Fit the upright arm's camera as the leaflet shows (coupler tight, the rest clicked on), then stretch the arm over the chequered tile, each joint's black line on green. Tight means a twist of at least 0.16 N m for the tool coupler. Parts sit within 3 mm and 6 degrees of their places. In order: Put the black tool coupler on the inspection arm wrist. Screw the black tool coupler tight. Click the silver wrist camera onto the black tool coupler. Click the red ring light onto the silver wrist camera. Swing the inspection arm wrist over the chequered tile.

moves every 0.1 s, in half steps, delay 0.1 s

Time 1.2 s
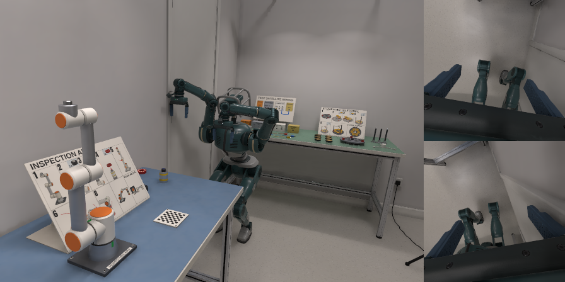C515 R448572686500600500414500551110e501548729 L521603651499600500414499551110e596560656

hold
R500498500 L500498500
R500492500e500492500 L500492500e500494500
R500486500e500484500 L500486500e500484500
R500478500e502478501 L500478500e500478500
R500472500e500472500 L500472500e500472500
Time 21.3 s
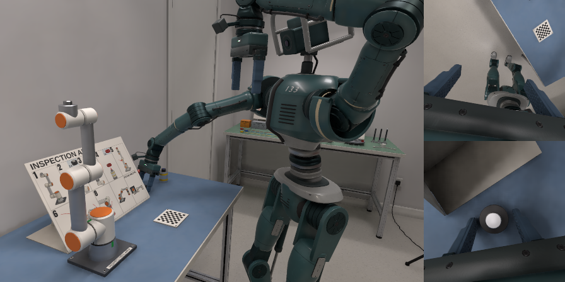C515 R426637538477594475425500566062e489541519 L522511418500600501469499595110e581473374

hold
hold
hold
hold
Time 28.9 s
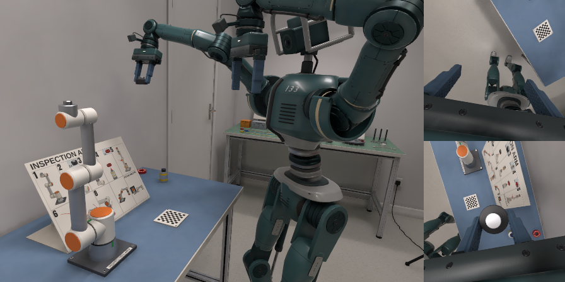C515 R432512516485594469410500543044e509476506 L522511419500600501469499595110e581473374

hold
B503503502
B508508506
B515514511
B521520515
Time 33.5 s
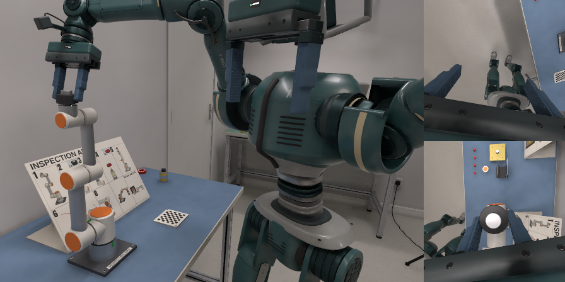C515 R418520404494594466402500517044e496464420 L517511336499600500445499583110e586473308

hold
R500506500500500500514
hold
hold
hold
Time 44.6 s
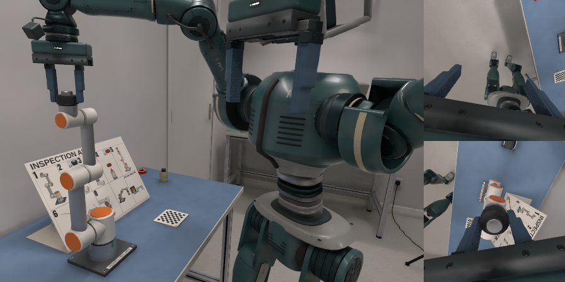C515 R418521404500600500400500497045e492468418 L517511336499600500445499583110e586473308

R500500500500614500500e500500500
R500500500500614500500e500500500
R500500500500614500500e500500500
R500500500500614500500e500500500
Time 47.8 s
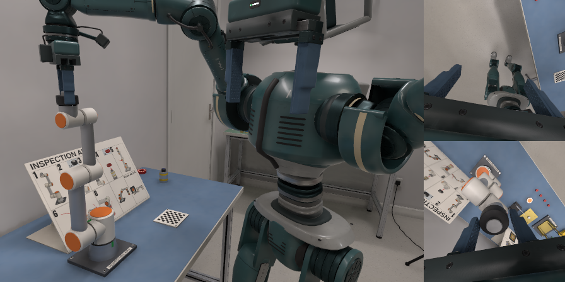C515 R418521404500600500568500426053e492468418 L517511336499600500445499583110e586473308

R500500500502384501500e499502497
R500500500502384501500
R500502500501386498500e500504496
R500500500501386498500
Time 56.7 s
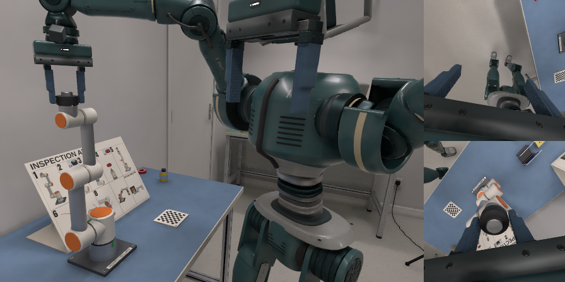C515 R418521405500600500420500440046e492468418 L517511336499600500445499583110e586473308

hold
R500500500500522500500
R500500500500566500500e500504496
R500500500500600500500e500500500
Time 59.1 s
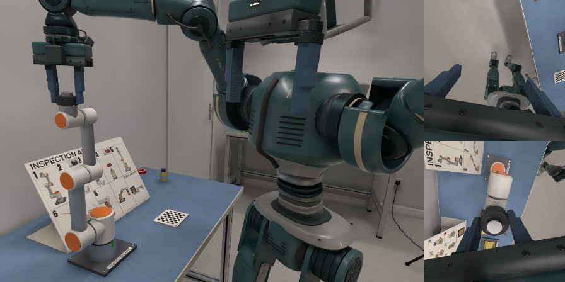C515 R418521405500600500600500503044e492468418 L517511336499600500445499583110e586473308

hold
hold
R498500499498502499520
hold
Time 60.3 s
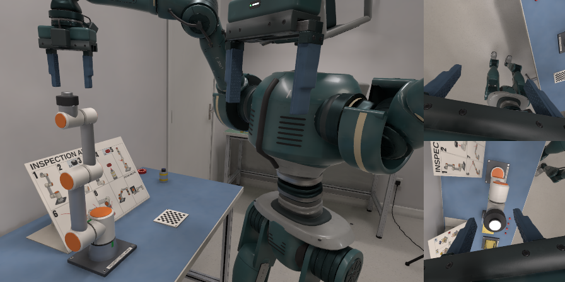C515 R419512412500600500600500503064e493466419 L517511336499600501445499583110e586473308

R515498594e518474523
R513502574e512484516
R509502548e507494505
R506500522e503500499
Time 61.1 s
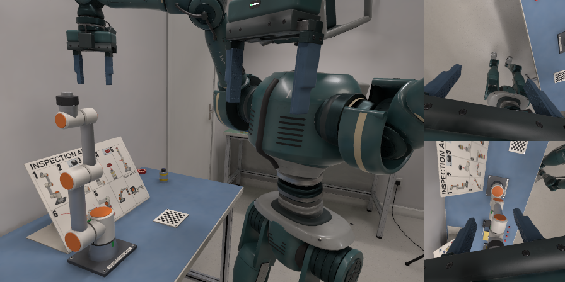C515 R423511432500600500600500503064e497461424 L517511336499600500445499583110e586473308

B490493503
B479485507
B467477511
B458471515
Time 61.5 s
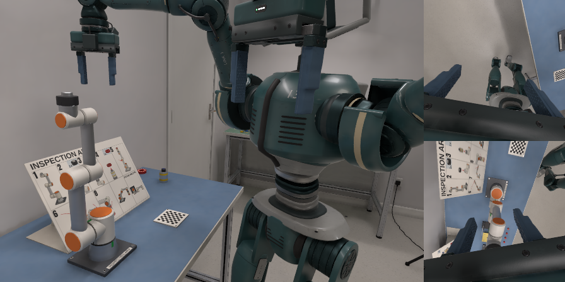C515 R425511435500600500600500504064e499461428 L521511341500600501444499583110e589473313

B454468516
B453467517
B456469516
B462474514
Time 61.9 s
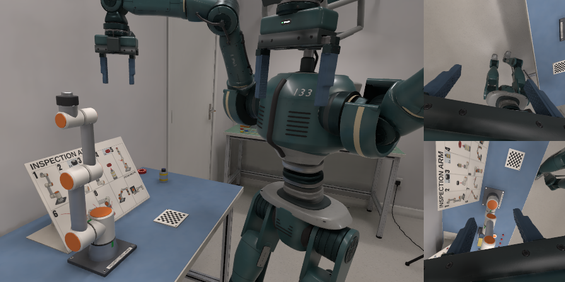C515 R433511452500600500600500509064e507461446 L534511362499600500440499580110e602473336

B471480510
B482488506
hold
hold
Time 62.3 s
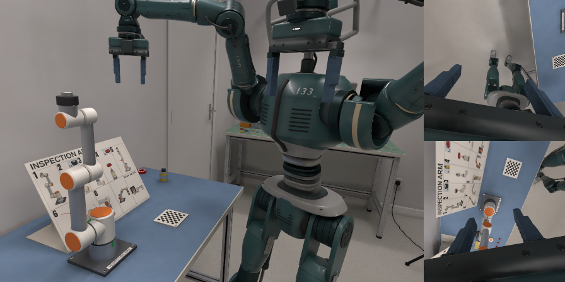C515 R438511461500600500599500511064e513461459 L541510374499600500438499578110e611473352

hold
hold
hold
hold
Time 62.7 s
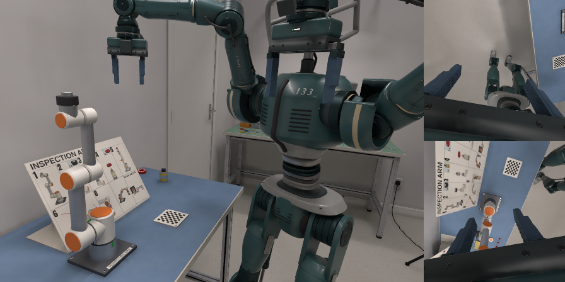C515 R437511460500600500599500511064e513461458 L540511373499600500438499578110e611473351

hold
R494520524502498501500
R489540554505496502500
R486556577508494501500e485500509
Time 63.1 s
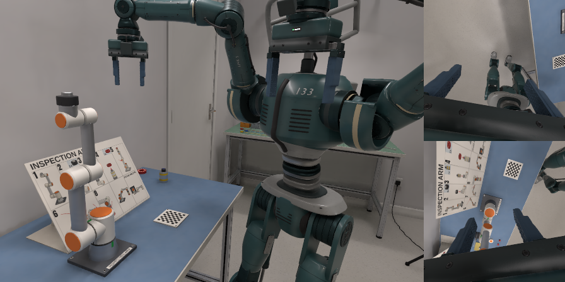C515 R437514463500600501599500512064e512461459 L540511373499600500438499578110e611473352

R483564582508492501500e479506504
R483568587510490502500e474514495
R486570590509492504500e472514499
R488570591509492504500e469508510
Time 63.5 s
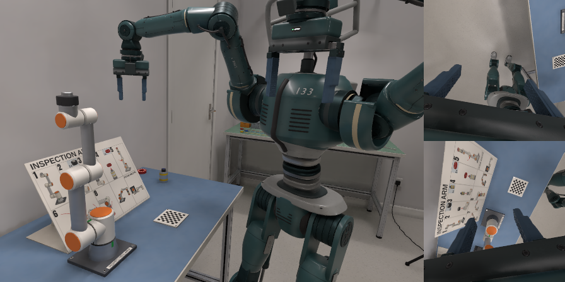C515 R433527481498600507598501518064e508462459 L540511373499600500438499578110e611473352

R491572590510492502500
R493572589510492502500e461518505
R496572588511492505500
R499572587511490505500e457524507
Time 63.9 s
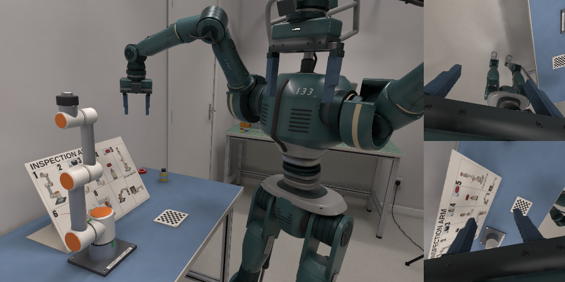C515 R432543500495599513597502524064e500465461 L540511373499600500438499578110e611473352

R501572588510490502500e451528511
R505574588510492502500e451522522
R510576585509492504503e455514537
R518576582509492504500e458508545
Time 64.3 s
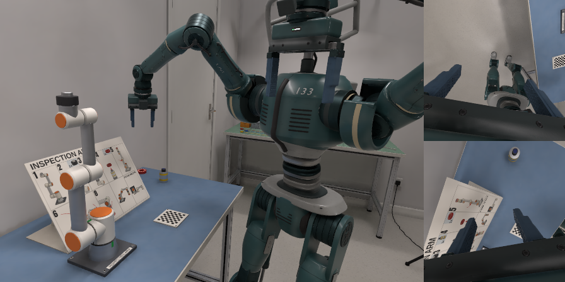C515 R432558519492598520595502530065e490470464 L540511373499600500438499578110e611473352

R525574581511492505500e460506555
R531574577511492505500e463500564
R537576573509492504500e464498580
R540576572510490502500e465498598
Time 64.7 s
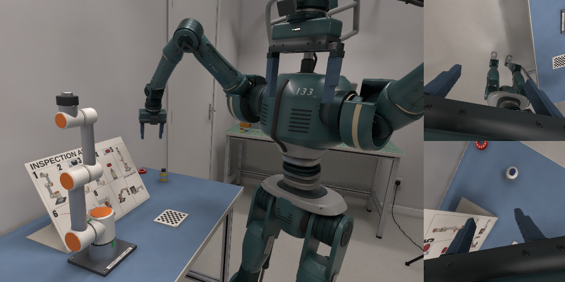C515 R438574536488596527593502536067e481471476 L540511373499600500438499578110e611473352

R540578572510492502500
R533582569509492504500
R525586566509492504500
R516588562509490504500
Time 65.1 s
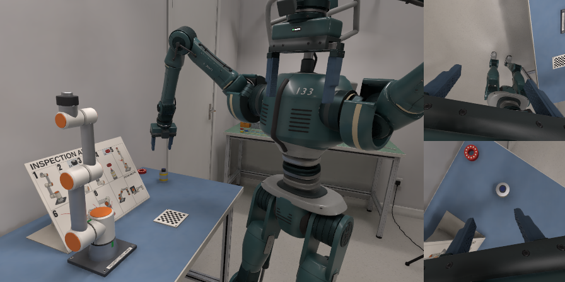C515 R446591551484593532591501542067e474472500 L540511373499600501438499578110e611473352

R506586555509492504500
R497574542507494503500
R493554530507496503500
R495528515
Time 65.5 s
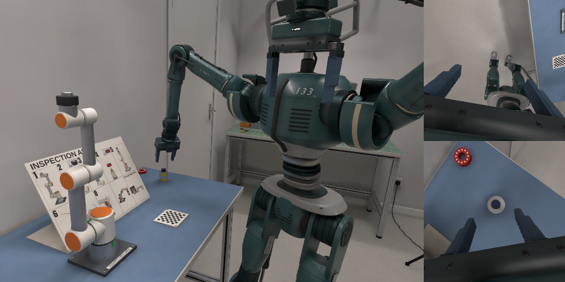C515 R447608562481591536588500547067e471484526 L540511373499600500438499578110e611473352

R498508504
hold
hold
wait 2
R496524509e491524505
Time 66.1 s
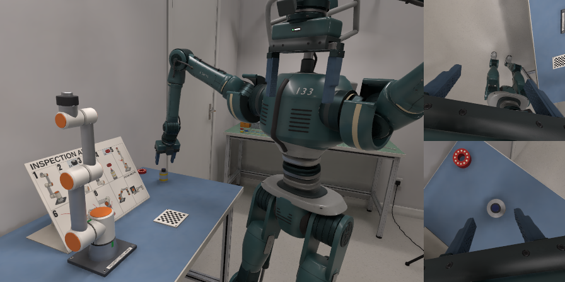C515 R447611563480590538588500547067e470488529 L540511373499600500438499578110e611473352

R492548518
R492564523
R490566522500498500496
R493562516
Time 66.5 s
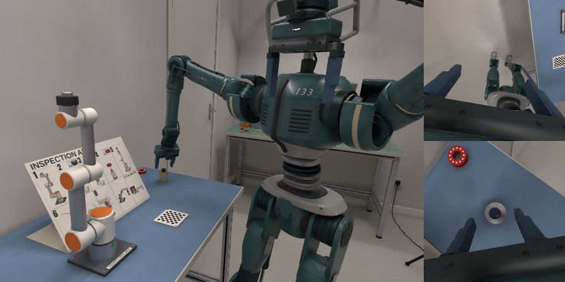C515 R445619566480591537588500547067e468496533 L540511373499600500438499578110e611473352

R493554512499500502497e526554575
R494546508e562554617
R500544504498500499500e562556602
R503528499e530540546
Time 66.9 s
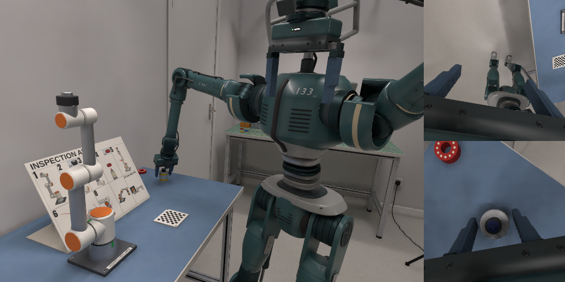C515 R444631569479590537588501547060e473508548 L540511373499600501438499578110e611473352

R498508499e508516512
hold
R502500501500500500470
R502500501
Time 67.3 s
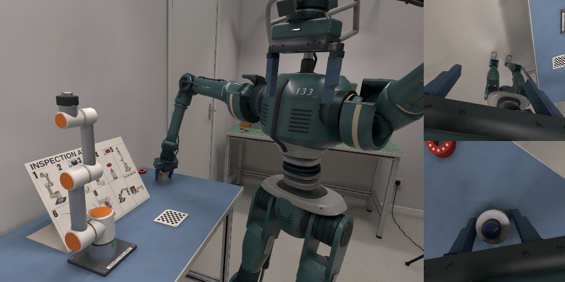C515 R444634569480591537588500548060e477513554 L540511373499600501438499578110e611473352

hold
hold
hold
hold
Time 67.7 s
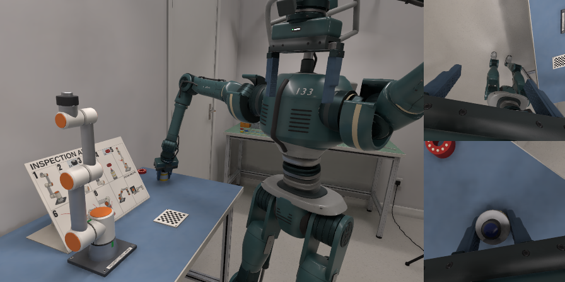C515 R444634569480591537588500548043e477513554 L540511373499600500438499578110e611473352

hold
hold
R501468494500492500500e498466490
R500436485500484500500e492430473
R496408474500478500500e493404457
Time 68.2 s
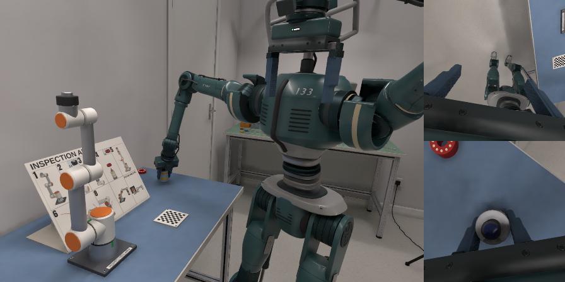C515 R444630568478591536586500551043e477510553 L540511373499600500438499578110e611473352

R498400464502476501500e498398446
R492402448502474501500e504400443
R488410433501474498500
R481422419501474498500
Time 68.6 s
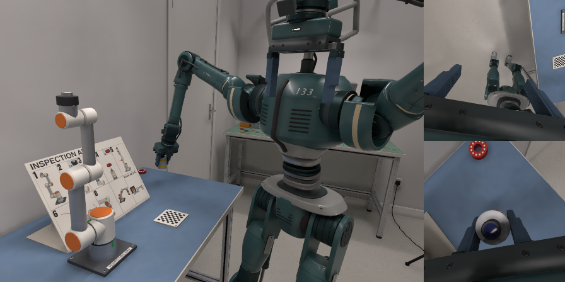C515 R443610559472590532575500566043e477490543 L540511373499600500438499578110e611473352

R478432411500474500500
R478438407500474500500
R474438405500474500500
R474438405500474500500
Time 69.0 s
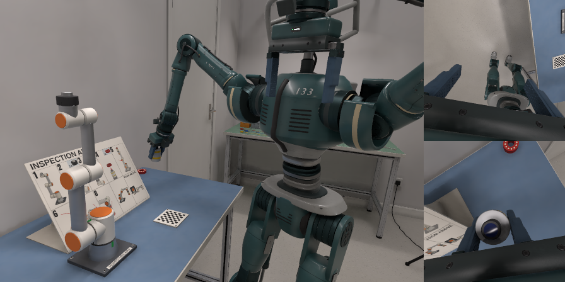C515 R439596540467591526562500579043e478475528 L540511373499600500438499578110e611473352

R476436406500474500500
R478436407498474499500
R478436407498474499500
R477434409500474500500
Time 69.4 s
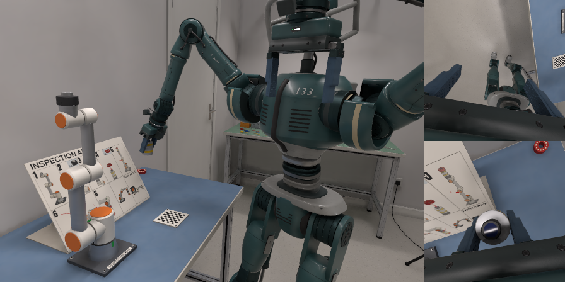C515 R433582520462591519545500589043e482464506 L540511373499600500438499578110e611473352

R476432411500474500500
R478430411500476500500
R478428411500476500500
R477426413500474500500
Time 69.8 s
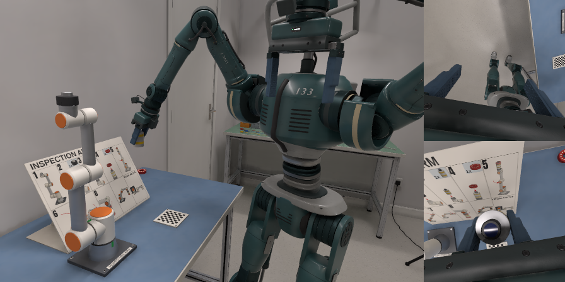C515 R428568501460591512528500596043e493460478 L540511373499600500438499578110e611473352

R478426416500474500500
R480424417500474500500e553500455
R480424417500474500500e545498467
R479422419500476500500e538498478
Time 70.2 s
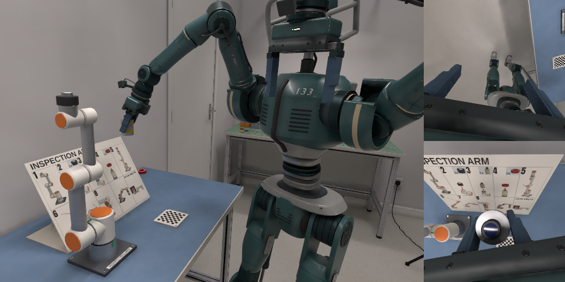C515 R424552483458591504510500600043e506461463 L540511373499600500438499578110e611473352

R479422419500476500500
R479422419500474500500
R480422417499474502500
R479426414499474502500
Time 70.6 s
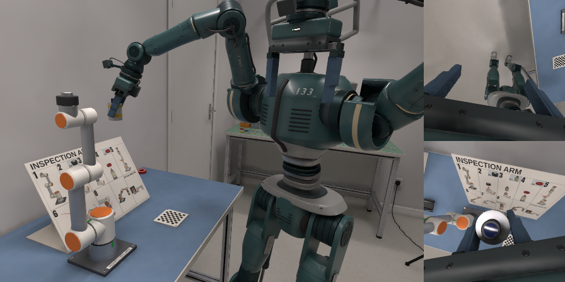C515 R420536466458591497491499600043e513461458 L540511373499600500438499578110e611473352

R478430411500474500500e495500502
R477434409498474499500e486504502
R478438407498474499500e482518487
R477444404500474500500e473526482
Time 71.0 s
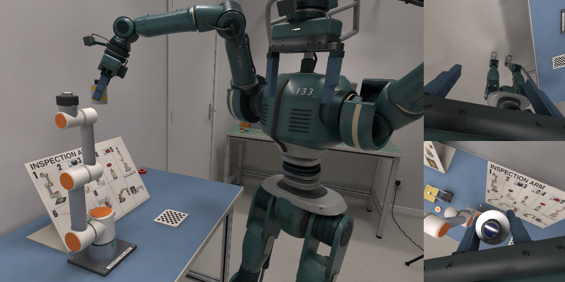C515 R415521446460591488472500596043e513462457 L540511373499600500438499578110e611473352

R477448400499474502500e465532480
R477456400499474502500e456536485
R479464403499476502500e449542486
R482474418497480501500e450538493
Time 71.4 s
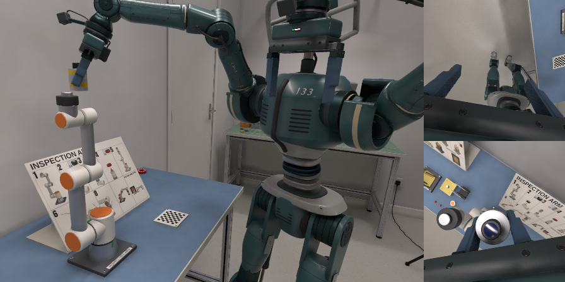C515 R410511426463591482455499589043e505469453 L540511373499600500438499578110e611473352

R486484437498486499500e457532498
R493492466500492500500e474518499
Re492506499
R500498500
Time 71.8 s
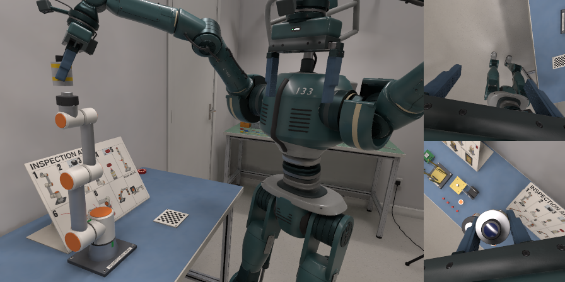C515 R408508415465591478447500585043e496475452 L540511373499600500438499578110e611473352

hold
hold
Re501510492
Re502522481
Re502528477
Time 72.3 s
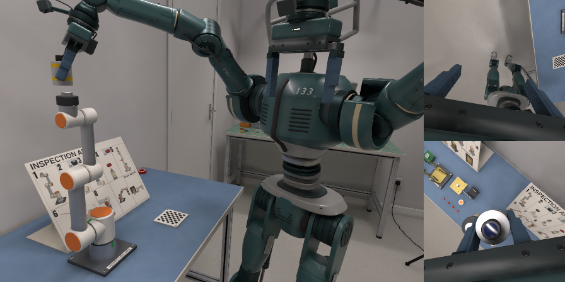C515 R408508415465591478447500585043e496476452 L540511373499600500438499578110e611473352

Re498528479
Re497528481
Re494530484
Re493530486
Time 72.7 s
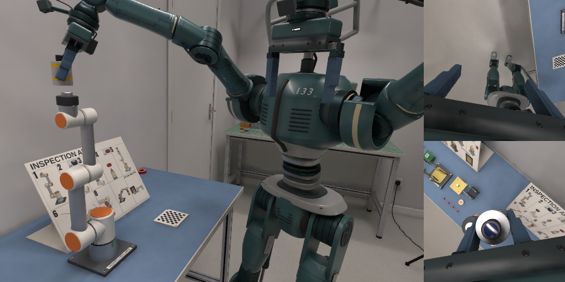C515 R408508415464591478447500585043e496482447 L540511373499600500438499578110e611473352

Re492530488
R500500500e490530489
Re489532491
Re488532493
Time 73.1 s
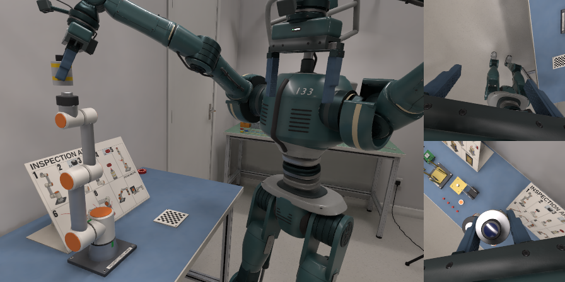C515 R408508415464591478447500585043e494488445 L540511373499600500438499578110e611473352

Re485530495
Re483530499
Re482530501
Re481530503
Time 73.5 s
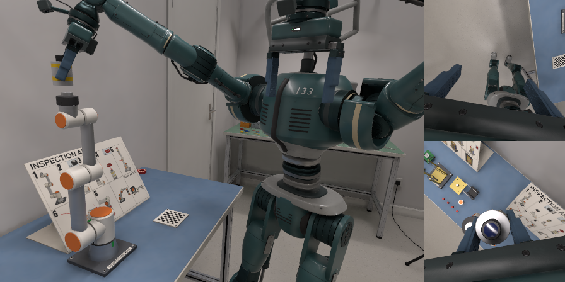C515 R408508415464591478447500585043e491495443 L540511373499600500438499578110e611473352

Re481528504
R499500502498500499500e482526507
Re478526510
Re477524512
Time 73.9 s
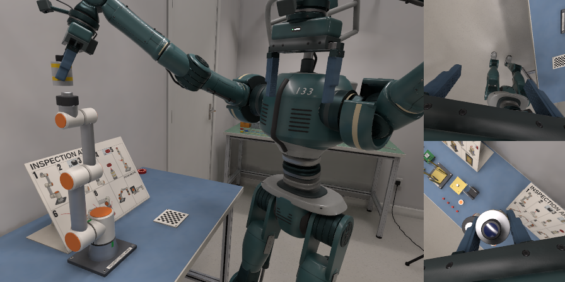C515 R408508415464591478447500585043e487501444 L540511373499600500438499578110e611473352

Re476522514
Re478520514
R502500496e483520514
R517500477e495514502
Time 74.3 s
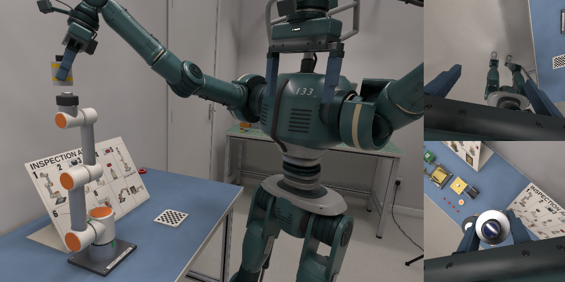C515 R408508415464591478447500585043e482506447 L540511373499600500438499578110e611473352

R533500455e515506485
R540502445
R534502454
R520508474
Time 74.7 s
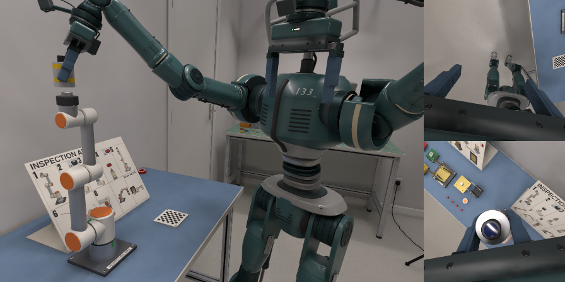C515 R414509407465591477447500585043e484507445 L540511373499600500438499578110e611473352

R507514488
R501518498
R500516500
R500510500
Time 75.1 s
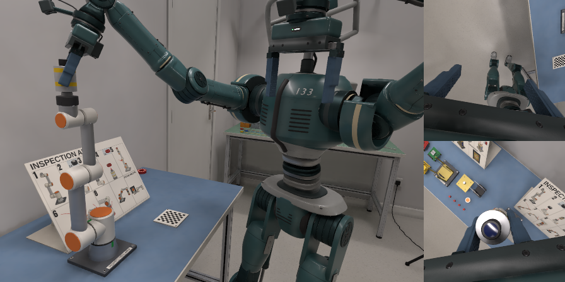C515 R416511403465591477447500585043e486510443 L540511373499600500438499578110e611473352

R500506500
hold
hold
R500500500
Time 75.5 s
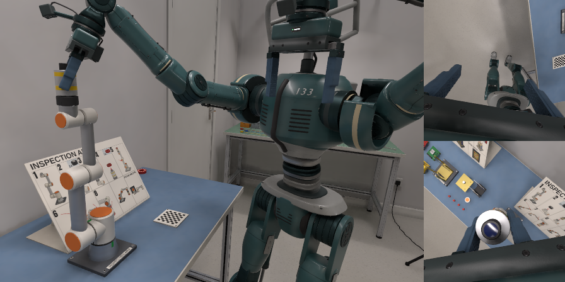C515 R416513403465591477447500585043e486511442 L540511373499600500438499578110e611473352

R500504500
R500510500
R500514500
R498520499
R498526499
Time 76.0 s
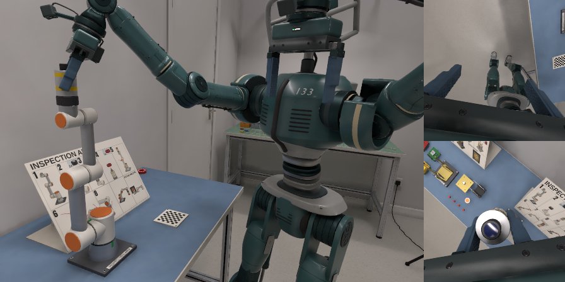C515 R416513403464590477447500585043e487513442 L540511373499600500438499578110e611473352

R496528498
R496526498
R497518501
R497510501
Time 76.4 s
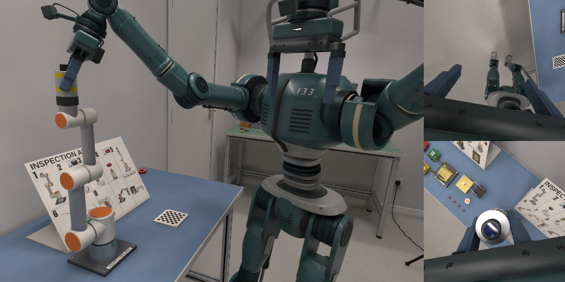C515 R416513403463590477447500585043e487513442 L541511373499600500438499578110e611473352

R499502502
R499496502
R499494502
hold
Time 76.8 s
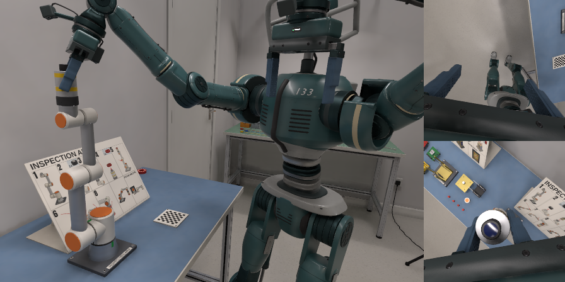C515 R416513403464591478447500585043e487512442 L540511373499600500438499578110e611473352

hold
R502494501500500500519
hold
hold
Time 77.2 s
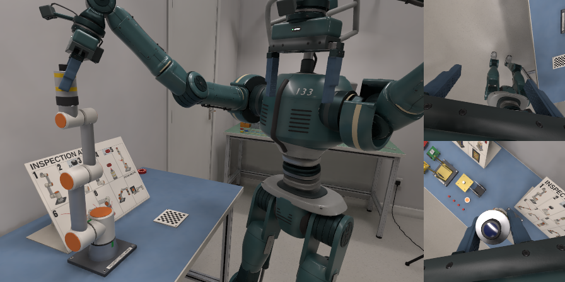C515 R416513403464591477447500585045e486512442 L540511373499600500438499578110e611473352

R500502500
R498498499
R500468500
R502438501
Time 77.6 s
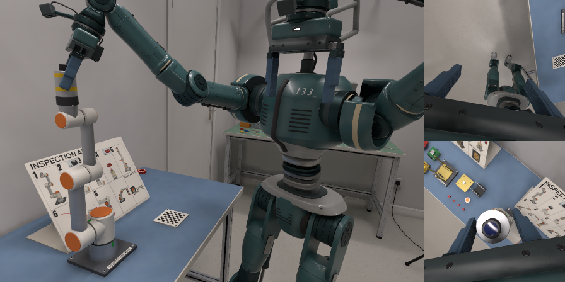C515 R416512403465591477447500585062e486511442 L540511373499600500438499578110e611473352

R502426505
R499432506
R498436505
R499450517499502502500
